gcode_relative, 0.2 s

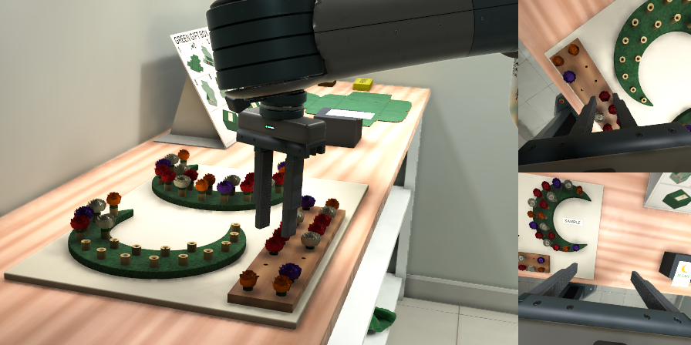R 516 -301 1103, 0 0 -100, 0 -100 0, 128. L 448 208 933, 0 0 -100, 92 -39 0, 39. Base. Camera 179 1230 1317, 27 -92 -28, -96 -29 4

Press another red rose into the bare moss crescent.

T2 G91 G1 X0.0 Y0.8 Z-15.2
